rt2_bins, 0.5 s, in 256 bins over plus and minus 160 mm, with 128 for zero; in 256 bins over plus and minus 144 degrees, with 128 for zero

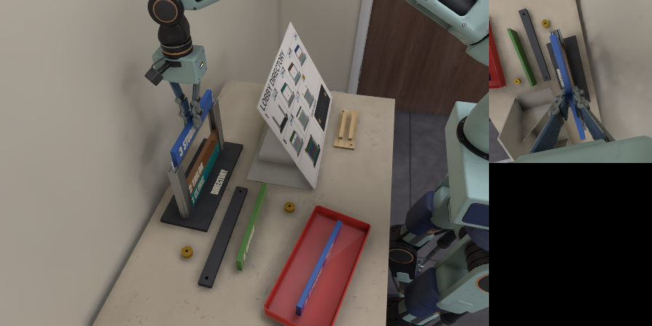R 671 14 233, 0 0 -100, 100 0 0, 11. Base. Camera 309 646 812, 24 -65 -72, -96 -29 -7

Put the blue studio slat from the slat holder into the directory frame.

0 128 129 84 128 128 128 255 128 128 128
